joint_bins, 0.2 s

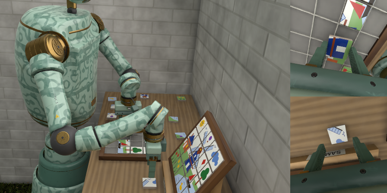R joints 33 37 -24 101 97 -139 -113, 460 -312 850, 0 -1 -100, -21 98 -1, 60. L joints 46 5 -72 106 96 -141 66, 316 -36 838, 0 -1 -100, -96 -30 0, 47. Torso joints 330. Base. Camera 547 -1178 1504, -13 91 -40, 99 16 5

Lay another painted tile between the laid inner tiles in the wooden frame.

128 128 128 128 128 128 128 139 125 120 126 121 122 128 113 98 128 128 128 128
